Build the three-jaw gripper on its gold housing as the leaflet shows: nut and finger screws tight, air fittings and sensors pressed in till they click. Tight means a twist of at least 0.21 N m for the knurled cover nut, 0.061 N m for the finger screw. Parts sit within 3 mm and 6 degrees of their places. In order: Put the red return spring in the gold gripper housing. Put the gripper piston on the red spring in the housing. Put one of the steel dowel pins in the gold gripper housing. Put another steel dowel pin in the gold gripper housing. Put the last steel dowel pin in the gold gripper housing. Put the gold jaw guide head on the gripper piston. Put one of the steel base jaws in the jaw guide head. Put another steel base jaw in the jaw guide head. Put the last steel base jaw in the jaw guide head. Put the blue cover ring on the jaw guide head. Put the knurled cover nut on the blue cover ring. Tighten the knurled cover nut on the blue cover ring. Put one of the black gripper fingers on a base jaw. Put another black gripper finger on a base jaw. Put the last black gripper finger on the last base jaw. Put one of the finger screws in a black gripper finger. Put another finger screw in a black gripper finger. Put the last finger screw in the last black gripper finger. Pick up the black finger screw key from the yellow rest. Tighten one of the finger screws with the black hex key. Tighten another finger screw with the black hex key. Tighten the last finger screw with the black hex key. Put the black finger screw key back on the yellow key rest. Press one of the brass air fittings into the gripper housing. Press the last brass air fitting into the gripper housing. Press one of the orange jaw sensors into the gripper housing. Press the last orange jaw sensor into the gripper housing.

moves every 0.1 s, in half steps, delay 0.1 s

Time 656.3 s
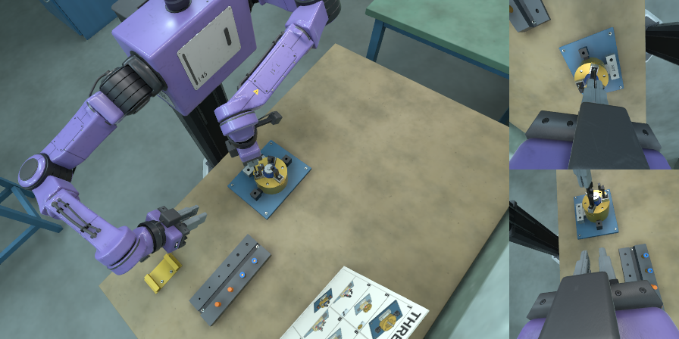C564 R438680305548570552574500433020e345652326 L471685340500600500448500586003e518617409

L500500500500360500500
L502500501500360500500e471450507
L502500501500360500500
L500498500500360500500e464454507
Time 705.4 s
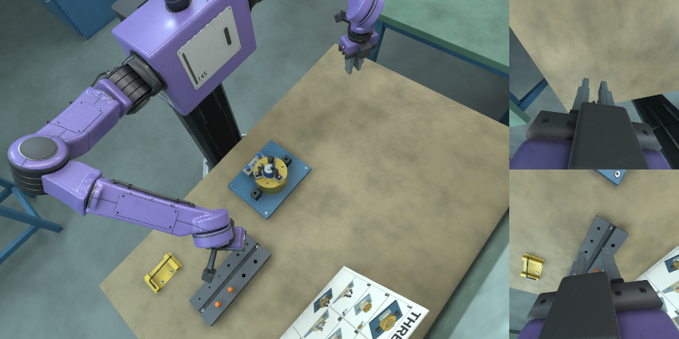C564 R455702281500600501599500488031e385613309 L551696423500600500406500465020e534601495

R474542390497516501500
R479552418497512501500
R488560448
R495560475497504501500
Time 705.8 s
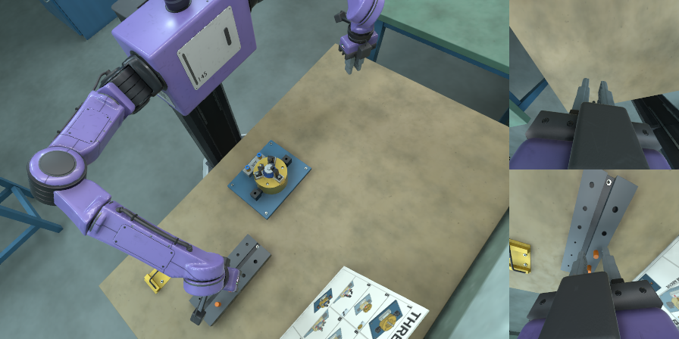C564 R451710263500600501598500479031e390619306 L551696423500600500406500465020e534601495

R498550489
R499530497
hold
hold
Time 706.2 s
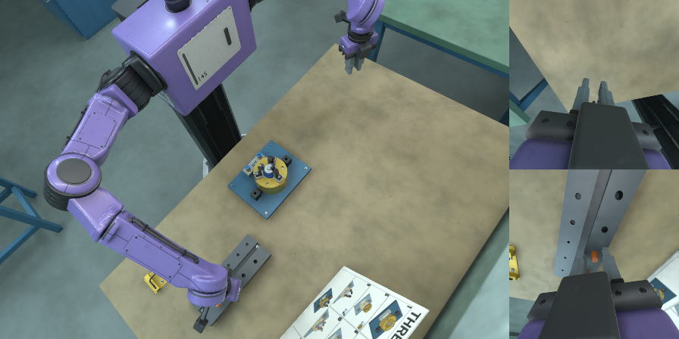C564 R451718261500600500598500478031e393622305 L551696423500600500406500465020e534601494

hold
hold
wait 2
R500500500500500500469
hold
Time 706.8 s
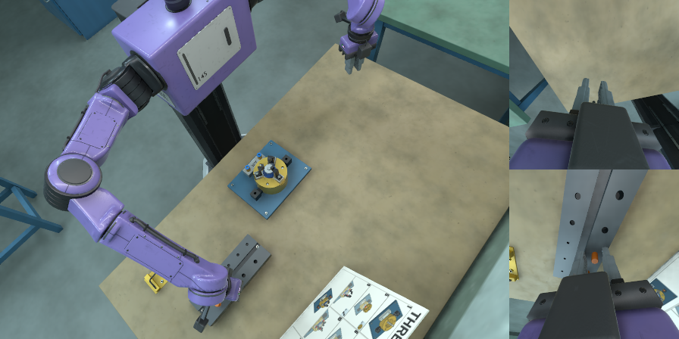C564 R451718261500600500598500478028e393622305 L551696423500600500406500465020e534601494

hold
hold
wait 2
R500492500
R499482502
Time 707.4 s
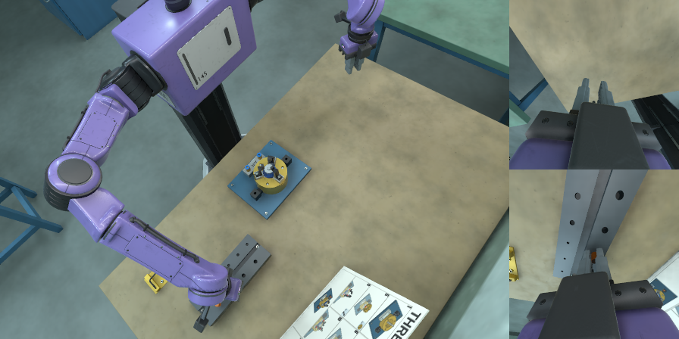C564 R451718261500600500598500478011e393621305 L551696423500600500406500465020e534601494

R499462504
R502444511500502500500
R507432532500506500500e475470512
R515426556501512498500
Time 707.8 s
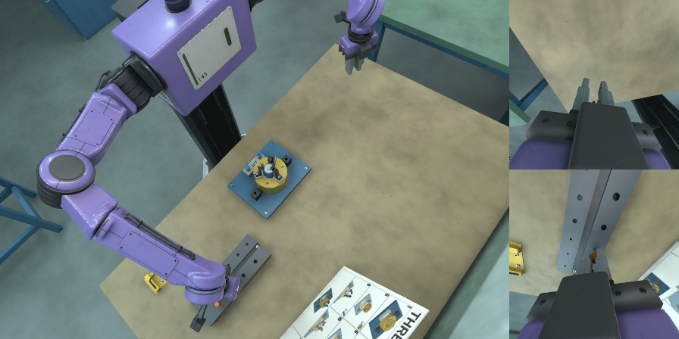C564 R451709263500600500597500477011e389617307 L551696423500600500406500465020e534601494

R520436580502518501500
R525446597502522501500
R529458610502524501500
R529462617502526501500e496452524
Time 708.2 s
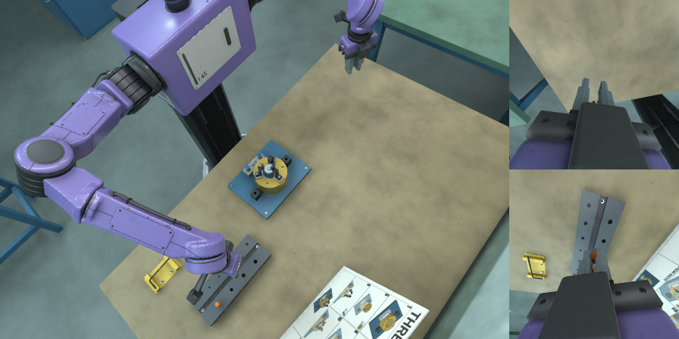C564 R455700276500600499594500467011e386611309 L551696423500600500406500465020e534601494

R529464620502526501500
R529464620503526499500
R530464618503526499500
R530464618503526499500
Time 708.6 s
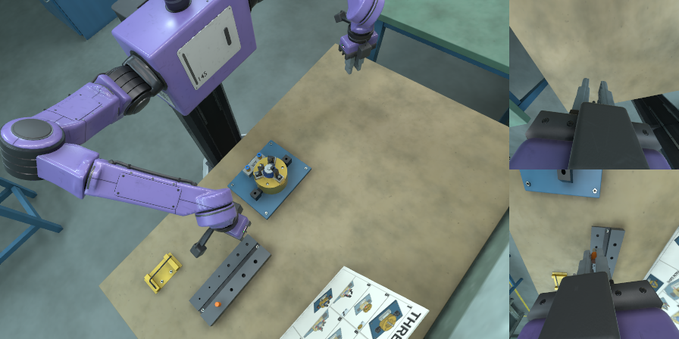C564 R461692300500600500587499451011e387600316 L551696423500600500406500465020e534601494

R532464619502526501500e529448535
R531468616502524501500
R527484606502522501500
R522504591501520498500
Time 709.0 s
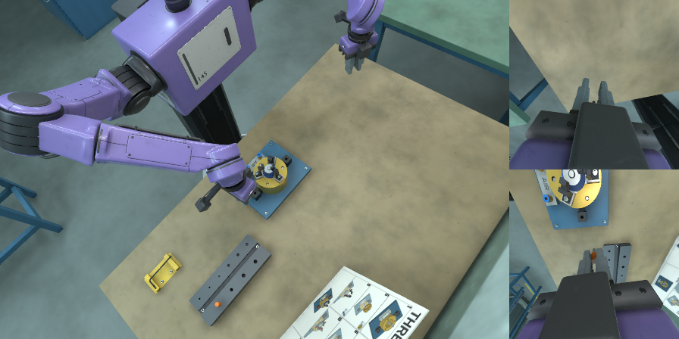C564 R466687320500600500578500438011e393591322 L551696423500600500406500465020e534601494

R518532566501516498500
R512554542
R507570522
R503574509e544522482
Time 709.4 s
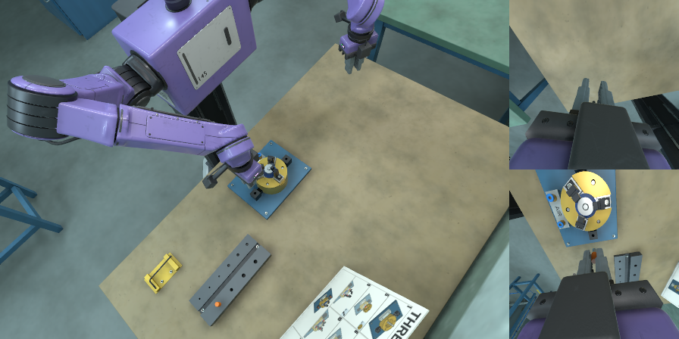C564 R468695329500600500574500433011e402589324 L551696423500600500406500465020e534601494

R501570503
R499562502
R498546499
R500530500500502500500
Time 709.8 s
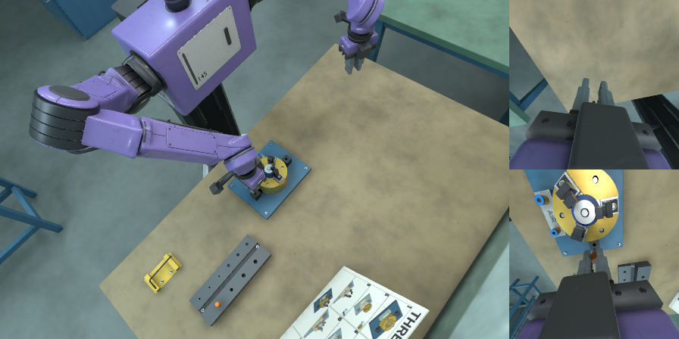C564 R468705330500600500574500433011e407592321 L551696423500600500406500465020e534601494

R500514500
hold
hold
hold
R500500500
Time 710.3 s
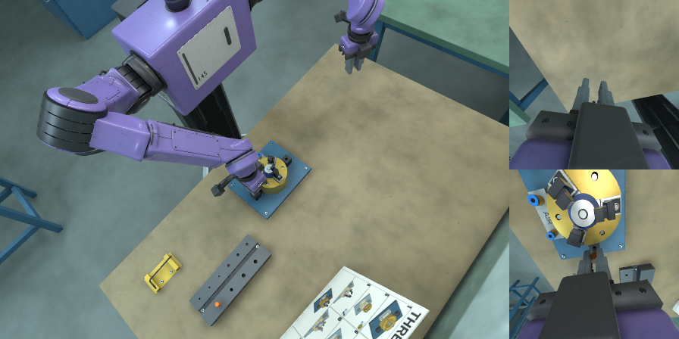C564 R468708330500600500573500432011e410593321 L551696423500600500406500465020e534601494

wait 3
R501502503
R501504503
R502504501
R502506501
R500508500
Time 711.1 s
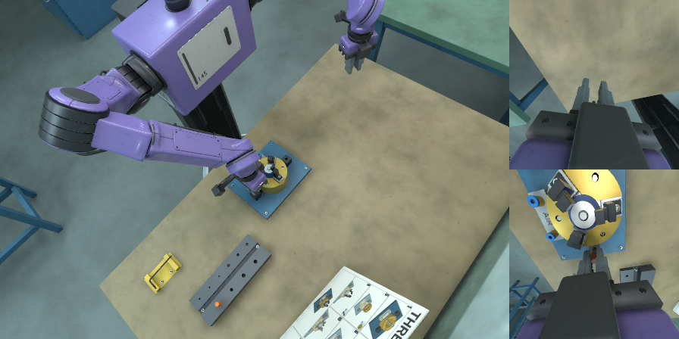C564 R469709330500600500573500432011e411594321 L551696423500600500406500465020e534601494

R500510500498498499500
R500512500
R500512500
R500512500
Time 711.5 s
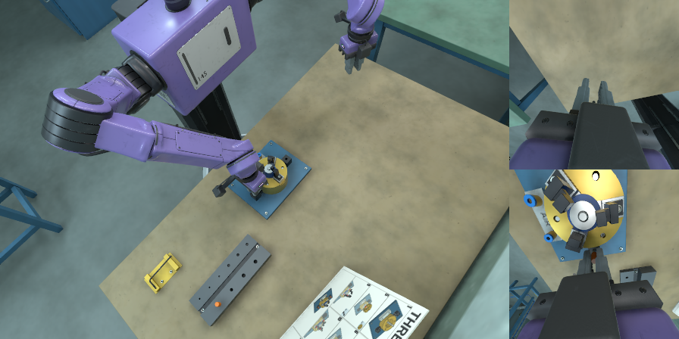C564 R469711330500600500574499433011e412594321 L551696423500600500406500465020e534601494

R500512500
R500512500
R500512500
R500510500
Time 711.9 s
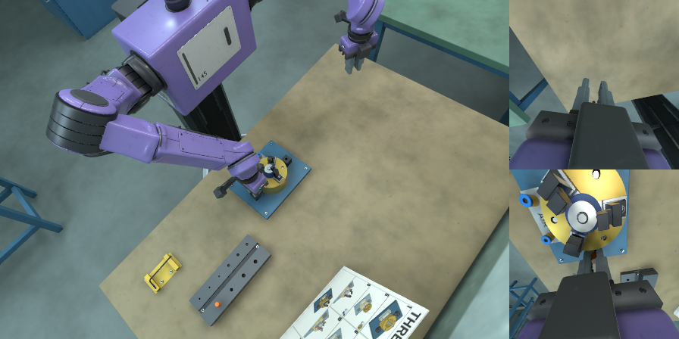C564 R469713330500600500574500433011e414595321 L551696423500600500406500465020e534601494

R500510500
R500510500
R500510500
hold
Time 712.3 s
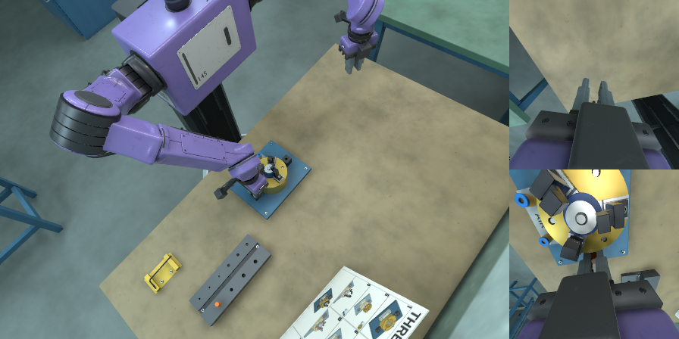C564 R469714330500600500574500433011e415596320 L551696423500600500406500465020e534601494

hold
hold
R502502501
R502498501
hold
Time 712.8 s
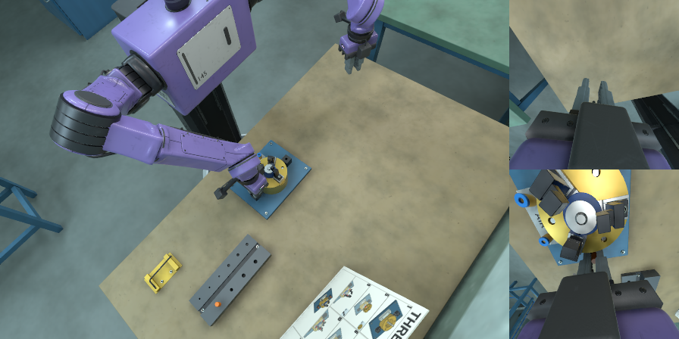C564 R469714330500600500574500433011e415596320 L551696423500600500406500465020e534601494

R502496501500500500500
hold
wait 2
R502498501500500500519
R502500501
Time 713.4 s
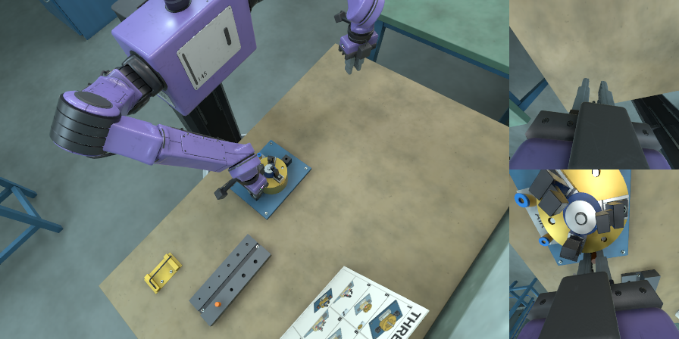C564 R469714330500600500574500433030e415596320 L551696423500600500406500465020e534601494

hold
hold
R498502499
hold
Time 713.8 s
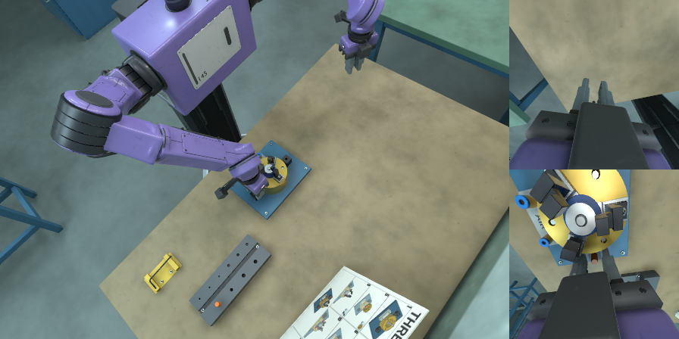C564 R469714330500600500574500433030e415596320 L551696423500600500406500465020e534601494

hold
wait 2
R500484500
R500464500e472488502
R500434500e454478507
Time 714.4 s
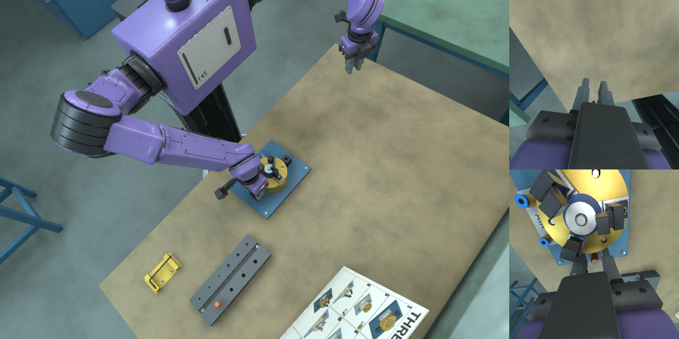C564 R469714330500600500574500433030e415596320 L551696423500600500406500465020e534601494

R498412499e440470512
R495396489e430468517
R491398474e425476514
R480432440e431498498
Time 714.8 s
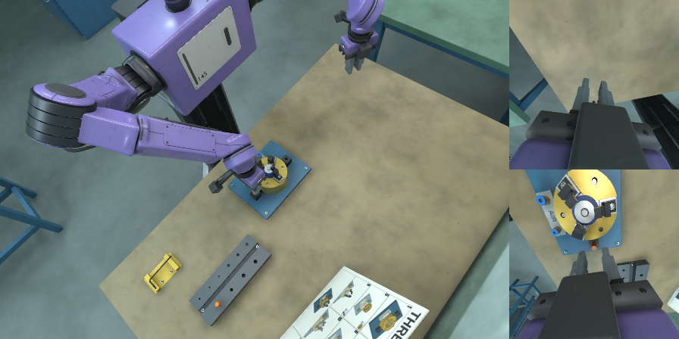C564 R468698329501600500574499433030e401590323 L551696423500600500406500465020e534601494

R470476409e442520482
R462512386e453536470
R459526380e459542467
R459530380e466544469
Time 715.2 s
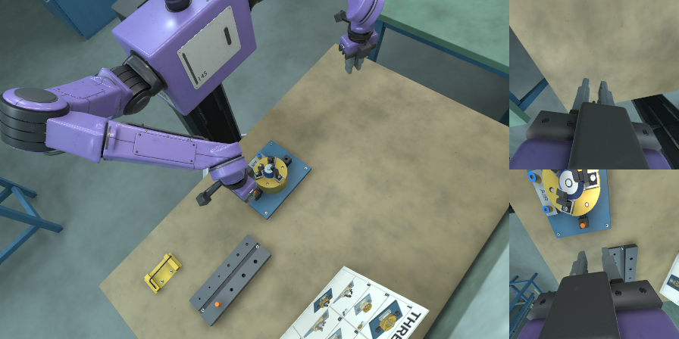C564 R463693313501600500574500433030e391595319 L551696423500600500406500465020e534601495

R458528381e470544472
R458528381e477544474
R461528381e481544475
R459530380e488546475
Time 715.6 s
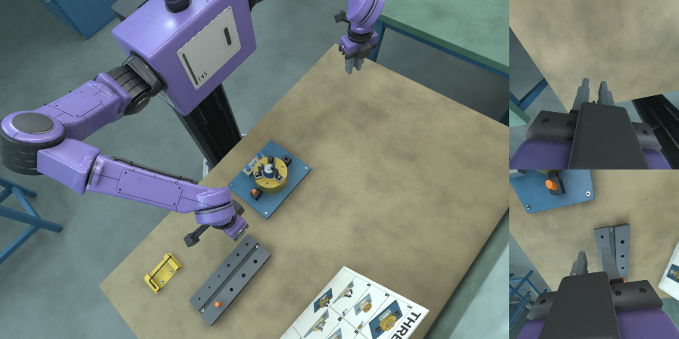C564 R456698292500600501574500433030e386603314 L551696423500600500406500465020e534601495

R459530380
R459530380
R461528381
R462532386
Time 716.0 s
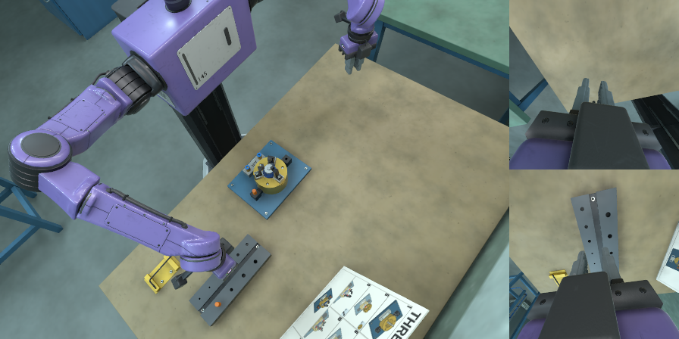C564 R449703271500600501574501433030e386611310 L551696423500600500406500465020e534601495

R467538397
R474550421
R485558448
R493556475
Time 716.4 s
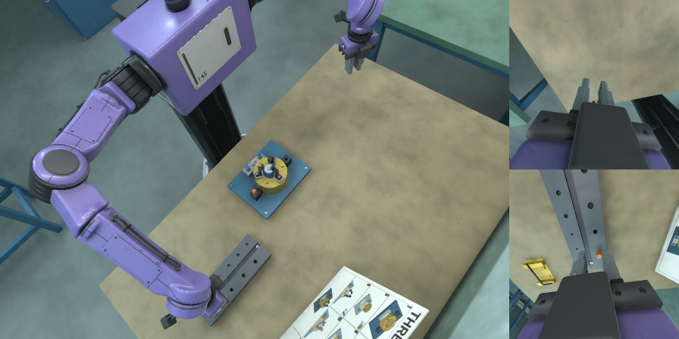C564 R444710254500600501574501433030e391619306 L551696423500600500406500465020e534601495

R498546492
R501528498
hold
hold
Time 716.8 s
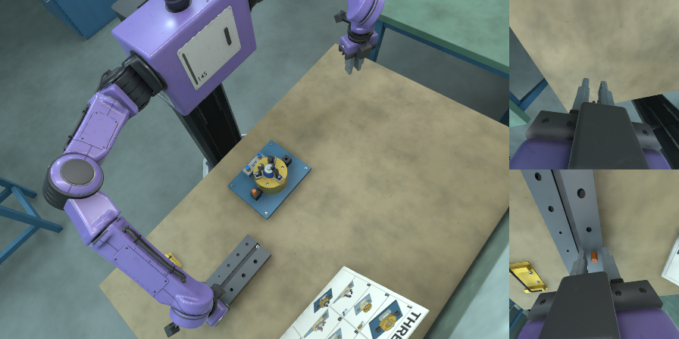C564 R443718252500600500574500433030e393622305 L551696423500600500406500465020e534601494

hold
hold
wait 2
R500500500500500500470
hold
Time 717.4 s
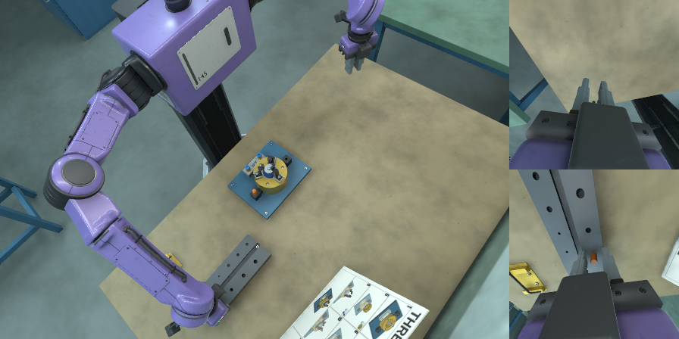C564 R443718252500600500574500433018e393622305 L551696423500600500406500465020e534601494

hold
hold
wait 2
R500492500
R502480501
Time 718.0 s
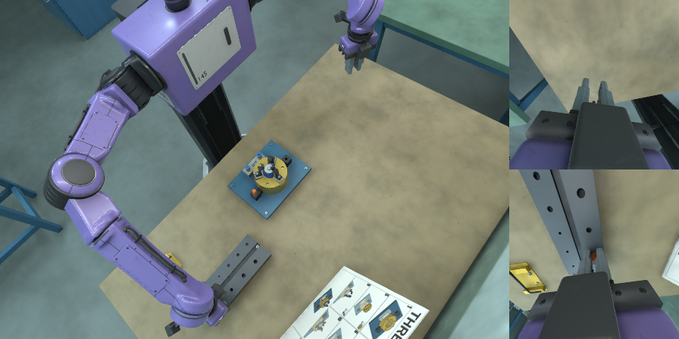C564 R443718252500600500574500433011e393621305 L551696423500600500406500465020e534601494

R504460505e481484506
R506442512
R517430531
R526428554
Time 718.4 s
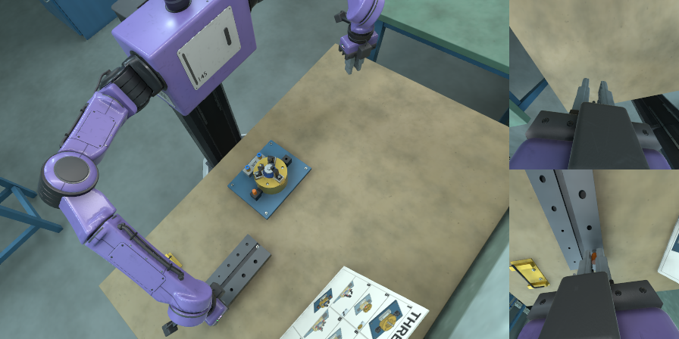C564 R443712252500600500574500433011e391619306 L551696423500600500406500465020e534601494

R538440579
R547454598
R551464608e501456520
R554468612e508458520
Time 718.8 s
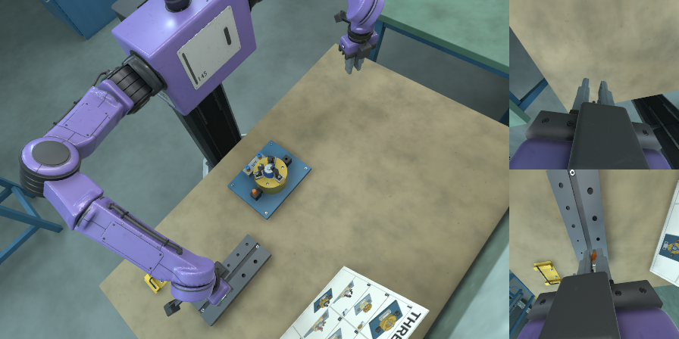C564 R450701265500600499574499433011e388610309 L551696423500600500406500465020e534601494

R555468614e514458522
R554470615e523456523
R554470615e529456525
R554470615e533456526
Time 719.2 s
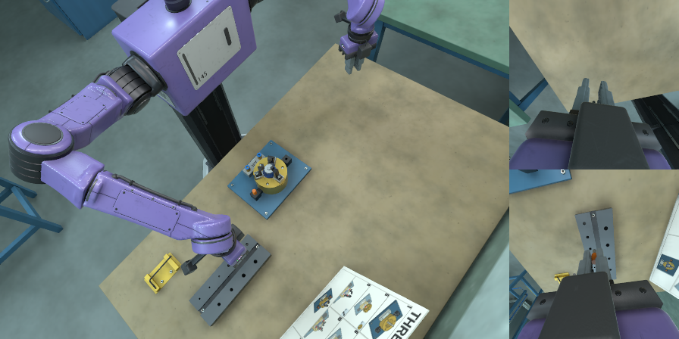C564 R460695287500600499574500433011e391600315 L551696423500600500406500465020e534601494

R555470614e540458527
R555470614e543458530
R555470614e546462532
R554470615e549462534
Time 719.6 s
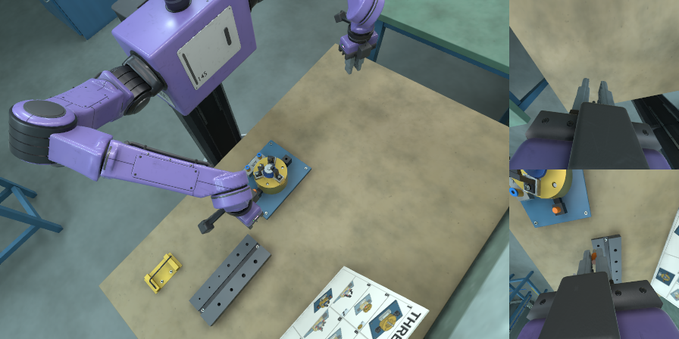C564 R470689307500600499574500433011e399593320 L551696423500600500406500465020e534601494

R554470615e552464538
R555470614e553466539
R554470612e555470543
R554470612e556474546
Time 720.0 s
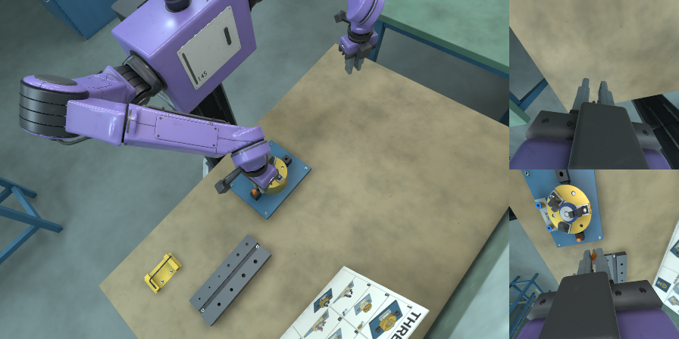C564 R480684327500600499574500433011e408586327 L551696423500600500406500465020e534600494

R554472612e556478549
R553474610e556482549
R550490600e557488544
R543510586501502498500e557496537
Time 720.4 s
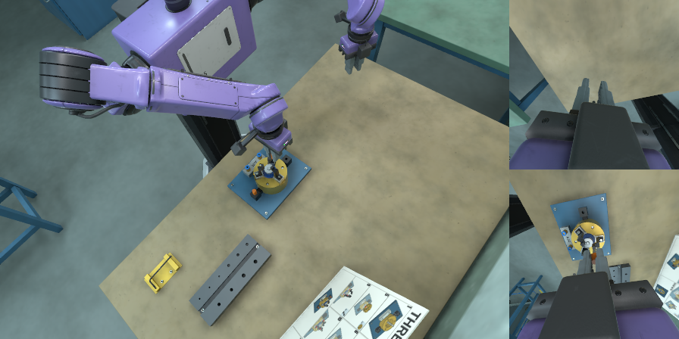C564 R489679347500600499574500433011e419582336 L551696423500600500406500465020e534601494

R528538561e555508523
R518558537
R509572516
R504576505
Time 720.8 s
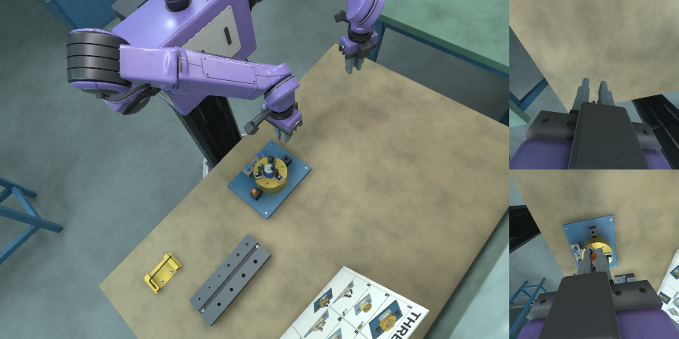C564 R494684357500600499573500432011e426584340 L551696423500600500406500465020e534601494

R502578501500500500500
R500578500
R500572500
R498564499
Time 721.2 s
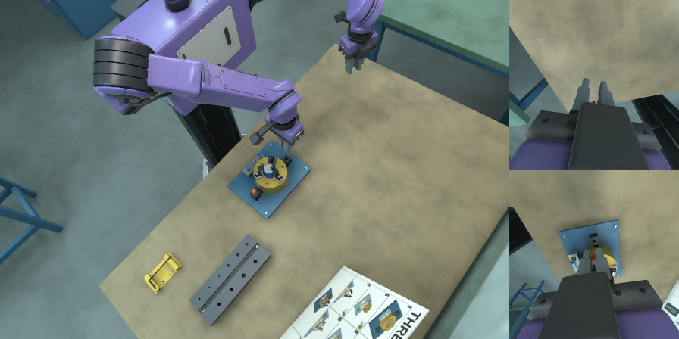C564 R495700358500600500573500432011e436590340 L551696423500600500406500465020e534601494

R497546501
R497530501
R500514500
hold
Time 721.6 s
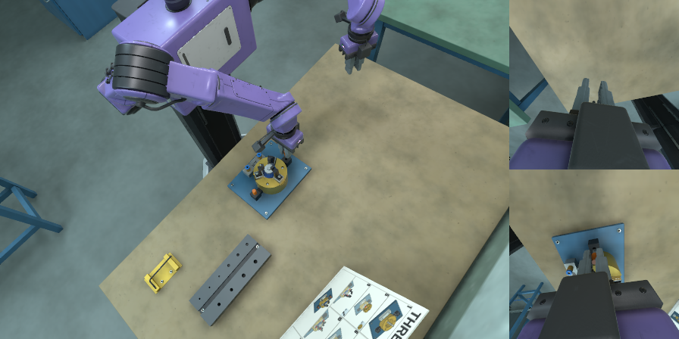C564 R495708358500600500573500432011e440592341 L551696423500600500406500465020e534601494

R500502500
hold
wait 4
R498500499500498500500
hold
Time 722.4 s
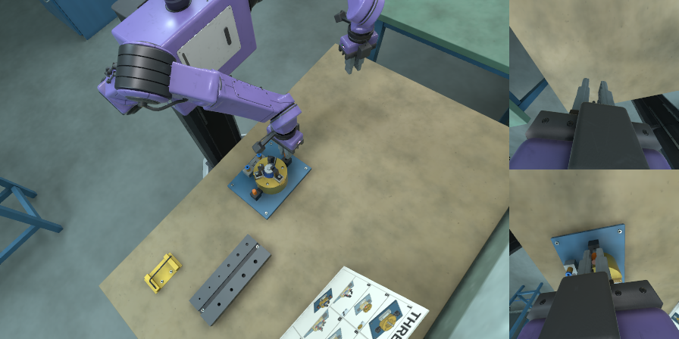C564 R495709358500600500573500432011e440592341 L551696423500600500406500465020e534601494

R497502498
R498506499
R498510499
R500510500
